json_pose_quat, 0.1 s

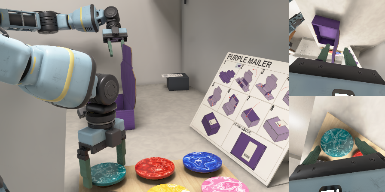R 358 -425 38, 0 0 -100, 82 57 0, 110. L 575 225 244, -8 -61 -79, 99 -13 0, 45. Base. Camera 242 -1061 397, 32 91 -26, 94 -34 -4
{"right": {"position": [0.358, -0.425, 0.038], "rotation": [0.000, -0.463, -0.886, -0.002], "gripper": 0.110}, "left": {"position": [0.575, 0.225, 0.244], "rotation": [0.215, 0.712, 0.622, -0.244], "gripper": 0.045}, "base": [0.000, 0.000, 0.000]}

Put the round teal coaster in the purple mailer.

{"right": {"gripper": 0.092}, "left": {"position": [0.575, 0.225, 0.243]}}
